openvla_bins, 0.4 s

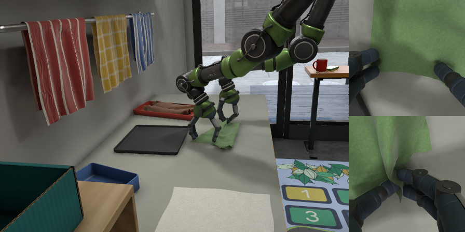R 231 15 1402, -12 90 42, -88 -29 37, 0, tips 0 -17 144, 12 -3 145, -12 0 145. L 121 84 1230, 2 94 35, 88 15 -45, 66, tips 0 42 145, 12 -41 146, -12 -41 147. Base. Camera 515, -6 -94 -33

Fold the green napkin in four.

128 128 128 128 128 128 0 128 128 128 128 128 128 128 128 128 128 133 130 126 130 124 133 128 128 128 128 128 128 128 128 128 128 128 128
